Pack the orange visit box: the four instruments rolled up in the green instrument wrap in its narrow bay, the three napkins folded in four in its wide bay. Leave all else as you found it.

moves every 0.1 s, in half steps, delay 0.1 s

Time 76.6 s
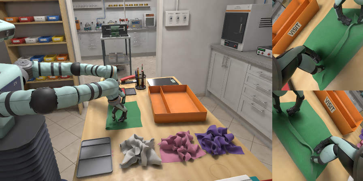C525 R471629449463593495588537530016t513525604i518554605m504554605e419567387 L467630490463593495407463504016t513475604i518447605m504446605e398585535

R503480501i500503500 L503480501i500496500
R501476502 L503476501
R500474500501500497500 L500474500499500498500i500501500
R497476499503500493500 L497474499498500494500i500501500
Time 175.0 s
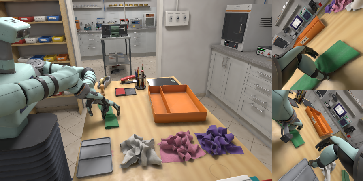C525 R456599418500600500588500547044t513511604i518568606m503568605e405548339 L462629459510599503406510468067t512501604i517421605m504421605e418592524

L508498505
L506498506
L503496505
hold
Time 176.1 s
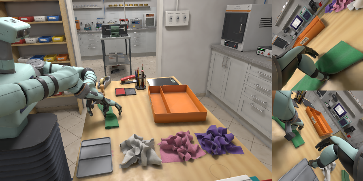C525 R456599418500600500588500547044t513511604i518568606m503568605e405548339 L464630461510599503406510468067t512501604i517421605m504421605e418592524

L495496508
L495496508
L494496506
L494498506t500499500
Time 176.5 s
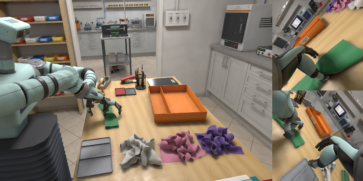C525 R456598418500600500588500547044t513511604i518568606m503568605e405548339 L464629462510599503406510468067t512501604i517421605m504421605e418592526

L495498508502500499500
L495496508
L494496506
L494496506
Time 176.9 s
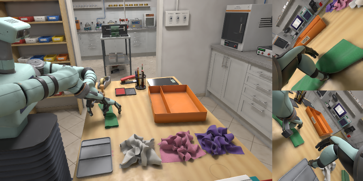C525 R456598418500600500588500547044t513511604i518568606m503568605e405548339 L463630463510599504406511468066t513500604i517421605m504421605e418592527

L495496508
L495496508
L497498507
L496498505
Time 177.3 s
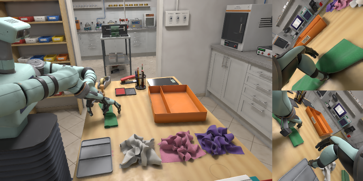C525 R456598418500600500588500547044t513511604i518568606m503568605e405548339 L463629464510599504406511468066t513500604i517421605m504421605e417592528

hold
L497496502
hold
hold
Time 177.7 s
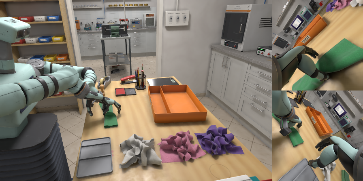C525 R456599418500600500588500547044t513511604i518568606m503568605e405548339 L463630464510599504406511468066t513500604i517421605m504421605e417592528

hold
hold
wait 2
L496496498
L494496494
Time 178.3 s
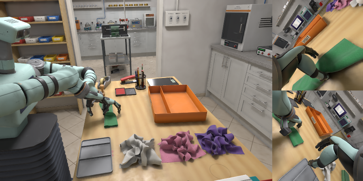C525 R456598418500600500588500547044t513511604i518568606m503568605e405548339 L463629464510599504406511468066t513500604i517421605m504421605e417592528

L493496493
L491494494
L491494496
L488494500
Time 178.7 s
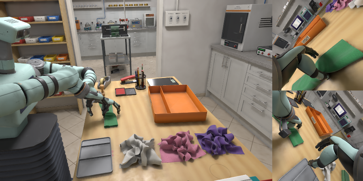C525 R456599418500600500588500547044t513511604i518568606m503568605e405548339 L462629463510599504406511468066t513500604i517421605m504421605e418592527

L488492503
L488490508
L487488513
L486486519
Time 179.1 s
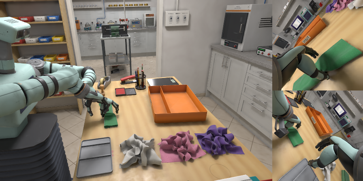C525 R456598418500600500588500547044t513511604i518568606m503568605e405548339 L460628463510599504406511468066t513500604i517421605m504421605e418591528

L486484523
L486484526
L486486523
L490488518
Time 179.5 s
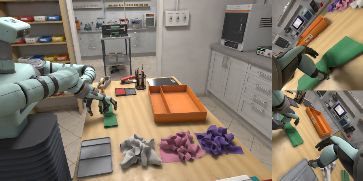C525 R456598418500600500588500547044t513511604i518568606m503568605e405548339 L457626467510599503406511468066t513500604i517421605m504421605e417589532

L495492510
hold
hold
hold
Re509518499
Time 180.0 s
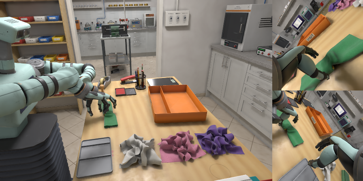C525 R456599418500600500588500547044t513511604i518568606m503568605e405548339 L456624470510599504406511468066t513500604i517421605m504421605e416588535

Re516542495
Re517550494
Re518554495
Re521558499
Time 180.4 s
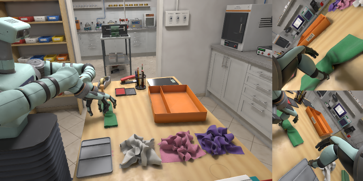C525 R456598418500600500588500547044t513511604i518568606m503568605e407555338 L456624470510599504406511468066t513500604i517421605m504421605e416588534

Re521562503 Le501506502
Re521568503
Re521564510
Re521570515
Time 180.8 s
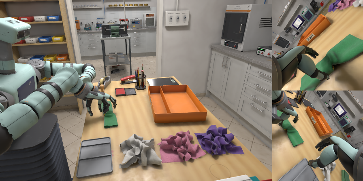C525 R456598418500600500588500547044t513511604i518568606m503568605e411568338 L456624470510599504406511468066t513500604i517421605m504421605e416588535

Re521564518
hold
hold
hold
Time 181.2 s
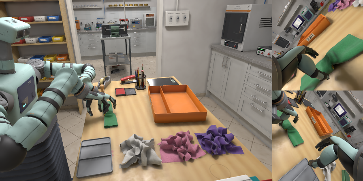C525 R456599418500600501588500547044t513511604i518568606m503568605e414579340 L456624470510599504406511468066t513500604i517421605m504421605e416588534

hold
R493506512502500503500 L496496498499506498500
R491516523506500506500e507504507 L500496496499510498500
R487526532509500511500e507500507 L502496492500514500500
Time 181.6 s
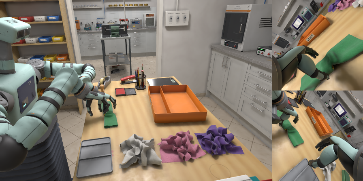C525 R456599419499600501588501547044t513511604i518568606m503568605e415580341 L456624469511599503405511469066t513500604i517421605m504421605e416589535

R486532537511502514500e510510512 L504496488500516500500
R486534537514502515500 L503496486499518498500
R488534536514500515500 L501496487499520498500
R488534534514500515500 L501498487499520498500
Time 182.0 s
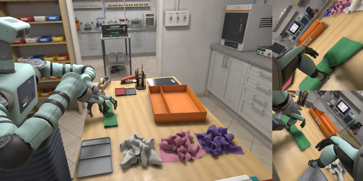C525 R453606427489599509589505546044t513511604i518568606m503568605e417582343 L457624467511599502403511481066t513500604i517421605m504421605e415591535

R491532530513500513500 L502498489499518498500
R493530526509500511500 L502498489499516498500
R496526524506500506500 L501498487501516497500
R497526521 L501502487501514497500
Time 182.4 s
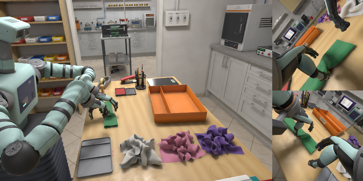C525 R451614433479596518588510547044t513511604i518568606m503568605e418590346 L458624464512599500401512494066t513500604i517421605m504421605e415593536

R497524521 L501506487499512498500
R500524519500500500500 L501508487499512498500
R502522518 L501508490500512500500
R501520513 L502508492500512500500
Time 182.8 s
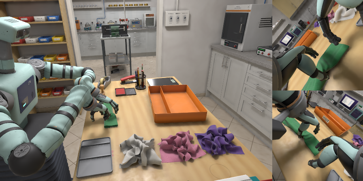C525 R451620438478596519588510547044t513511604i518568606m503568605e420594349 L459626461514599499401514505066t513500604i517421605m504421605e414595535

R499518510 L501506494499510498500
R499514506 L502504499499508498500
R497512502 L503502501
R496512500 L506500501
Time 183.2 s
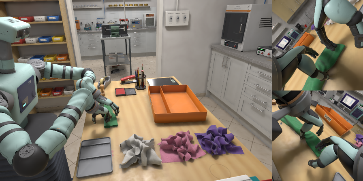C525 R452625440478596519588510547044t513511604i518568606m503568605e420597351 L460628459514599498402514512066t513500604i517421605m504421605e414596536

R498510501 L507500503
R498504501 L505500504
R498502501 L504498502
L501498502
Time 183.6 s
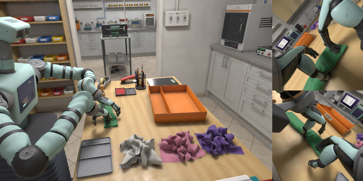C525 R452628440478596519588510547044t513511604i518568606m503568605e420598350 L462629459514599498402514513066t513500604i517421605m504421605e414597536

hold
hold
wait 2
R498498501
R498500501e502494499
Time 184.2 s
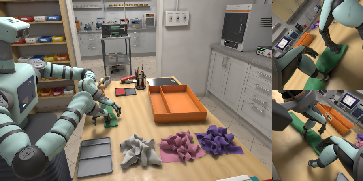C525 R452628440478596519588510547044t513511604i518568606m503568605e419598350 L462629460514599498402514513066t513500604i517421605m504421605e414597536

R497502499e502490496
R497500499500502500500e502494499
R498500501
hold
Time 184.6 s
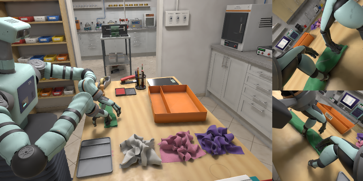C525 R452629440478596519588510547044t513511604i518568606m503568605e420597350 L462629460514599498402514513066t513500604i517421605m504421605e414597536

R497500502
hold
hold
hold
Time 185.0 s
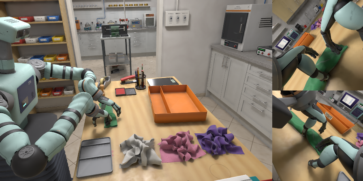C525 R452629440479596520588510546044t513511604i518568606m503567605e420597350 L462629460514599498402514513066t513500604i517421605m504421605e414597536

L498496504
hold
L496496505
L497498507
Rm501501501 L497498507
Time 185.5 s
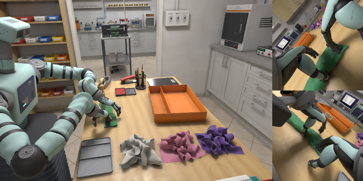C525 R452629440479596520588510546044t513511604i518568606m503567605e420597350 L462629460514599498402514513066t513500604i517421605m504421605e414597536

L497496507t500501500
L497496507
Rm500501501 L497496507
L497496507
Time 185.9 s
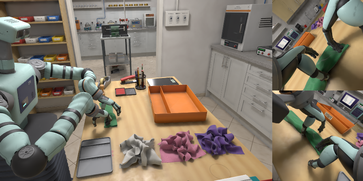C525 R452629440479596520588510546044t513511604i518568606m504567605e420597350 L462629461514599498402514513066t513500605i517421605m504421605e413597537

Rm499501500 L497498507
Rm499501500 L497498507t498500500
L497496507
L497496507
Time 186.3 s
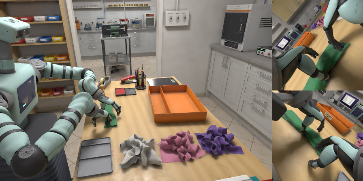C525 R452629440479596520588510546044t513511604i518568606m504568605e420597350 L462629462514599498402514513066t514500605i517421605m504421605e413597538

L497498507t498500500
Rm499501500 L497498507
L497496507
L497496507
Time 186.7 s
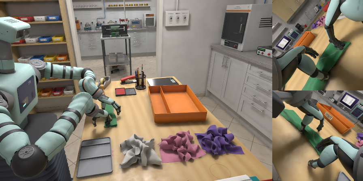C525 R452629440479596520588510546044t513511604i518568606m504568605e420597350 L462629463514599498402514512066t513500605i517421605m504421605e412597539

hold
L496498505t497501499
L497498507
L497496507
